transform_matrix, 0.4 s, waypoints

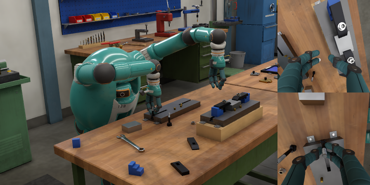R 381 -42 52, -6 4 -100, -99 15 6, 0, tips 0 -9 146, 12 11 147, -12 4 145. L 639 135 186, 0 0 -100, 91 -42 0, 22, tips 0 20 145, 12 -19 147, -12 -19 147. Base. Camera 1550 -1306 665, -68 68 -28, 71 70 -5
right matrix: -0.149 -0.987 -0.060 0.381 -0.989 0.147 0.036 -0.042 -0.027 0.064 -0.998 0.052; gripper: 0.000; thumb: 0.000 -0.009 0.146; index: 0.012 0.011 0.147; middle: -0.012 0.004 0.145
left matrix: 0.422 0.906 0.003 0.639 0.906 -0.422 0.000 0.135 0.002 0.003 -1.000 0.186; gripper: 0.022; thumb: 0.000 0.020 0.145; index: 0.012 -0.019 0.147; middle: -0.012 -0.019 0.147
base: 0.000 0.000 0.000

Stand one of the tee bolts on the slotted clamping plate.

right matrix: -0.150 -0.984 -0.101 0.380 -0.989 0.149 0.013 -0.045 0.002 0.102 -0.995 0.054; gripper: 0.010; thumb: 0.000 -0.016 0.145; index: 0.012 0.018 0.147; middle: -0.012 0.012 0.146
left matrix: 0.422 0.906 0.003 0.639 0.906 -0.422 0.000 0.135 0.001 0.003 -1.000 0.186; thumb: 0.000 0.021 0.145
